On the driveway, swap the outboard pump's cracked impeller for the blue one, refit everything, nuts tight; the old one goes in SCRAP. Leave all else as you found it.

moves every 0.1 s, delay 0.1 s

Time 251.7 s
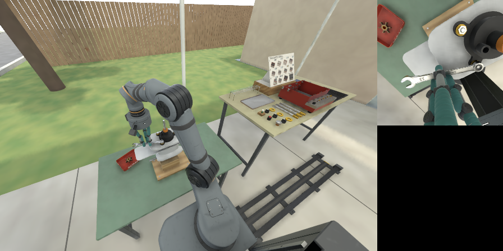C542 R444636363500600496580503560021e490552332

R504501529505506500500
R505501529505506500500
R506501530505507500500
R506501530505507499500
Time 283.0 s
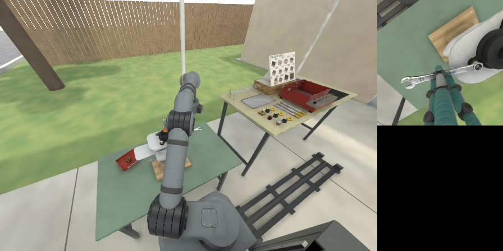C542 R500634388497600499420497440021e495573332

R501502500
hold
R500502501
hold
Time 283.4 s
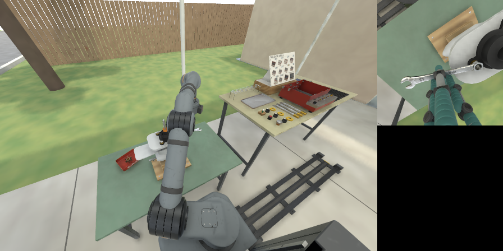C542 R500634388496600499420496440021e495573332

hold
R500500500
R500498501
R499496501
R499495501
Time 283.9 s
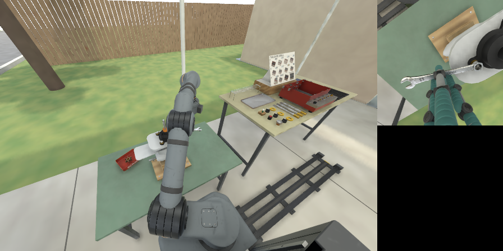C542 R500633388497600499420497440021e494573332

R499496500
hold
hold
hold
R501502500
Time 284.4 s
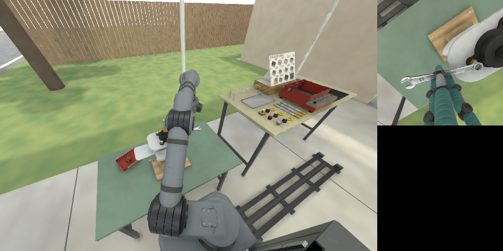C542 R500632388497600499420497440021e494572332

R501504500
hold
R500502501
R499501501
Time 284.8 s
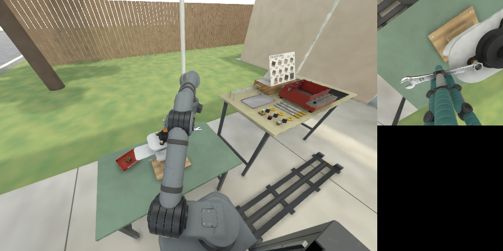C542 R500634388497600499420497440021e494573332

R498501501
hold
R499500499
R501500498
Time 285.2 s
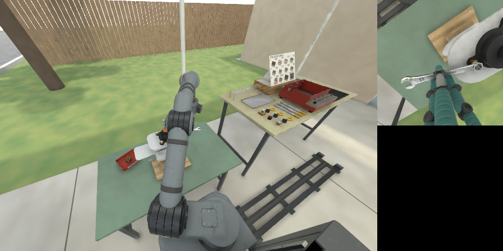C542 R500634388497600499420497440021e494573332

R502501499
R501502500
hold
R500502500500500499500
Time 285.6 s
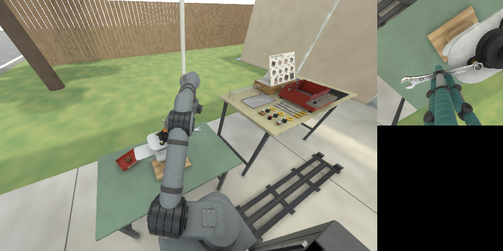C542 R500635388497600499420497440021e494574332

hold
hold
hold
R500499488500503500500
R500499477500505500500
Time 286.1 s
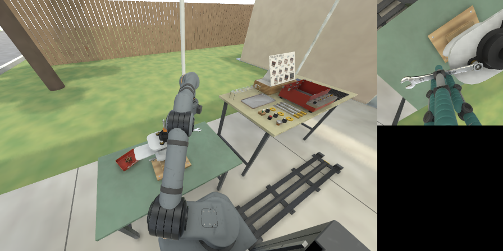C542 R500635387497600499419497441021e494573329

R499499476499504500500
R499500476495505501500
R498500475495505502500
R497500475495506502500
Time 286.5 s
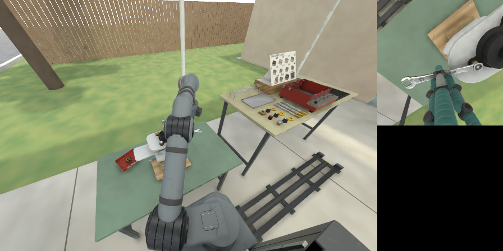C542 R500635383499600505414501449021e494573321

R496500474494506502500
R495501473494508502500
R500496493501500500500
hold
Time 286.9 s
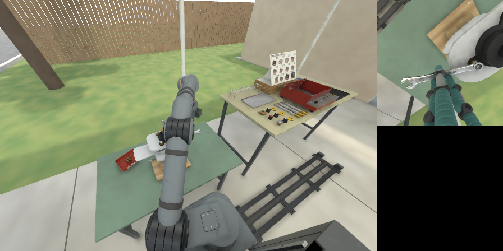C542 R500635383499600507413502451021e494573319

hold
hold
hold
R497498484495504502500
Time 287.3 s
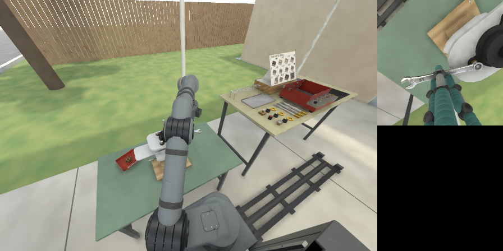C542 R500634385499600507414503450021e494573321

R495500477492506503500
R494500476492506503500
hold
hold
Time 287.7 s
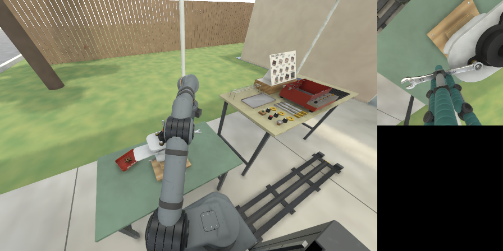C542 R500635383499600506413502451021e494572319

R495500480493503502500
R496500484493501502500
R497500493493497502500
R498500501493493502500
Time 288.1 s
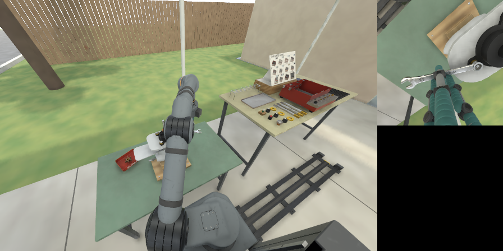C542 R500635385498600502414500449021e494573325

R498500506495492502500
R499500507498493501500
R499499504
hold
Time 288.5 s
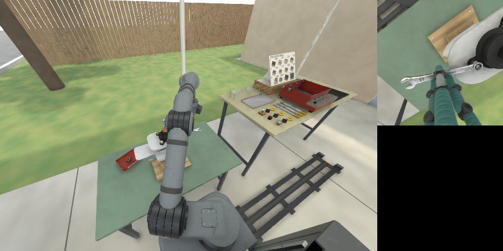C542 R500635388497600499419497442021e494573332

hold
hold
R500495502
R501489502
R504483504
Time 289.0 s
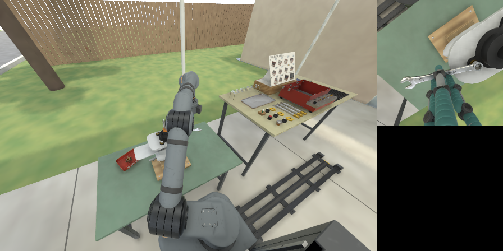C542 R500633388497600499419497442021e494572332

R510480507
R522482518
R531487528
R535492532
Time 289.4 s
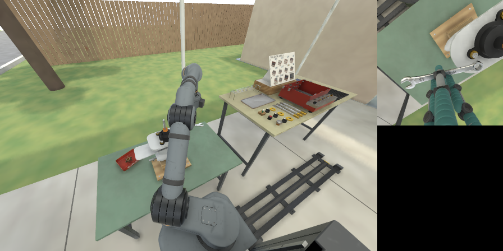C542 R507625394498600499418498443021e500569342

R532495530
R523497522
R514499514
R506499506
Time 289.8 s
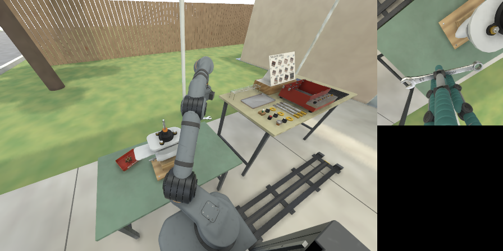C542 R519623405497600499418497443021e508570352

hold
hold
R500500500
hold
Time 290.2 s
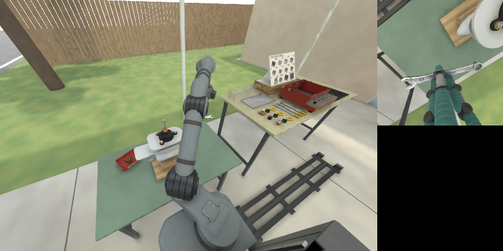C542 R519623406497600499418497443021e509570353

hold
hold
R501500500
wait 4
R500502502500499500500
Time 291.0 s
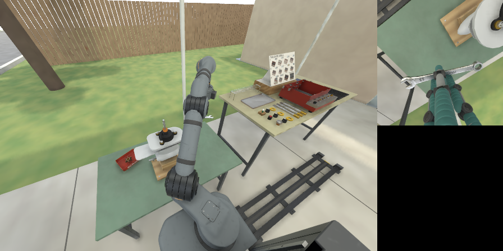C542 R520623406497600499418497443021e509570353

R502507506500496500500
R504515511500492500500
R506523517500489500500e505508510
R508531522501486500500e507509513
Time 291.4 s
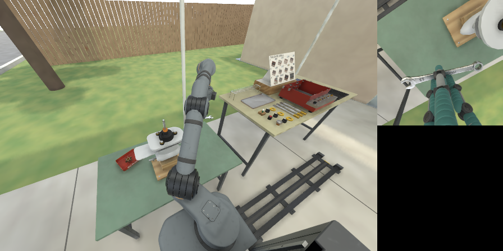C542 R521631412497600498427497432021e511573357

R509539526501482500500e509511517
R508546529501479499500e509511520
R507550530502479499500e510511522
R505551528502479500500e511512520
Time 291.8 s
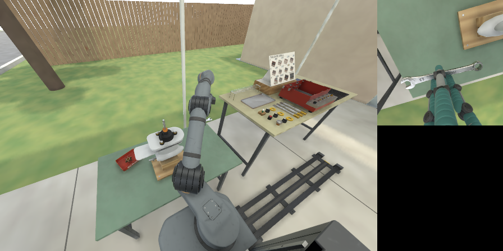C542 R525649422499600497447497415021e515579366

R504549524502480500500e511512519
R502548521502481500500e510513517
R500547517502482500500e510513516
R500545514502483500500e510513514
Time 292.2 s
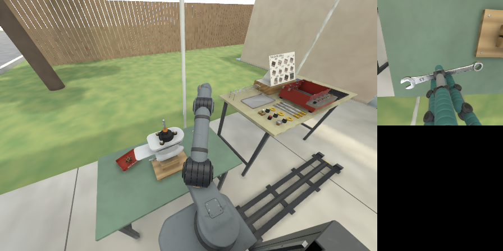C542 R526671431500600498474498403021e520585375

R499542510502484500500e509513513
R499539507502486500500e507513510
R498536504502488500500e506512508
R498531502501490500500e507512507
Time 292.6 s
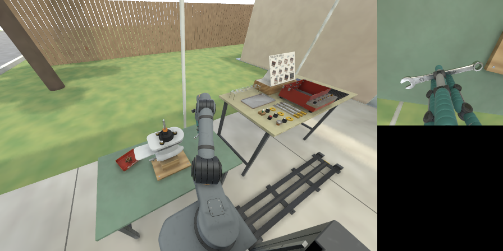C542 R525690434500600499497499400021e523592380

R499526500501491500500e505510505
R500521499501493501500e505508503
R499513500501496501500e503505502
R500506500e502503501
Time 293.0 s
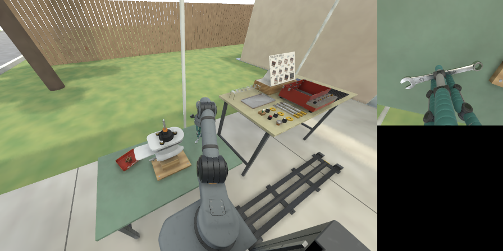C542 R525698434500600500506500400021e525596382

R499501500
hold
R500499500
hold
